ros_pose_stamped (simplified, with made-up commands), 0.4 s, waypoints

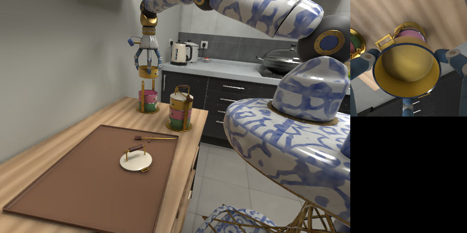R 698 2 212, -1 0 -100, 82 -58 0, 89, tips 0 -55 147, 45 24 146, -45 24 146. Camera -4 553 375, 61 -67 -42, -71 -70 8
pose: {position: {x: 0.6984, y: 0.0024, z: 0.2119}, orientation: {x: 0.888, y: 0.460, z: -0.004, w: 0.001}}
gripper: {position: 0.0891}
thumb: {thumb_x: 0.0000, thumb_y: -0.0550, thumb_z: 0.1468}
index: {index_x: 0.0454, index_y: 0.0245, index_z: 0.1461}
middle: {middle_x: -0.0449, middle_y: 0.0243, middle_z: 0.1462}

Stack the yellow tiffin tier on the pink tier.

pose: {position: {x: 0.7021, y: -0.0003, z: 0.2080}, orientation: {x: 0.892, y: 0.452, z: 0.003, w: 0.002}}
gripper: {position: 0.0743}
thumb: {thumb_x: 0.0000, thumb_y: -0.0231, thumb_z: 0.1411}
index: {index_x: 0.0014, index_y: 0.0025, index_z: 0.1301}
middle: {middle_x: -0.0019, middle_y: 0.0022, middle_z: 0.1302}
